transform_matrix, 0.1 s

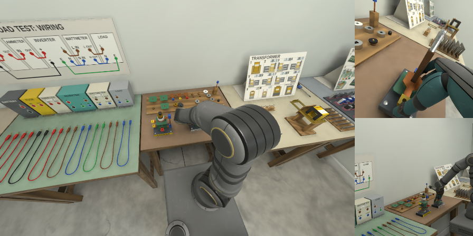R 406 -37 49, 39 -1 -92, -3 -100 0, 48, tips 13 -2 105, 13 80 106, 5 37 53. Base. Head -10 52. Camera 13 146 613, 61 -11 -79, -17 -99 0
matrix: 0.920 -0.031 0.390 0.406 -0.030 -1.000 -0.010 -0.037 0.390 -0.002 -0.921 0.049; gripper: 0.048; thumb: 0.013 -0.002 0.105; index: 0.013 0.080 0.106; middle: 0.005 0.037 0.053
base: 0.000 0.000 0.000
head: -0.173 0.909

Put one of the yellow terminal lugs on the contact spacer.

gripper: 0.056; thumb: 0.013 -0.010 0.103; index: 0.013 0.088 0.103; middle: 0.005 0.035 0.060
